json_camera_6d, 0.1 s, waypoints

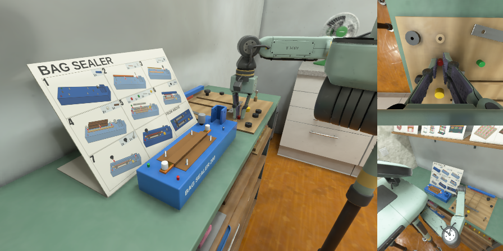R 200 -45 749, 0 90 44, -86 -23 46, 12. Base. Camera 323, 0 -89 -45
{"arm": {"position": [0.200, -0.045, 0.749], "rotation": [-0.515, 0.381, -0.768, -0.857, -0.229, 0.461], "gripper": 0.012}, "base": [0.000, 0.000, 0.000]}

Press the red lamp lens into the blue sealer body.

{"arm": {"position": [0.200, -0.046, 0.748], "rotation": [-0.517, 0.381, -0.767, -0.856, -0.226, 0.465], "gripper": 0.000}, "base": [0.000, 0.000, 0.001]}
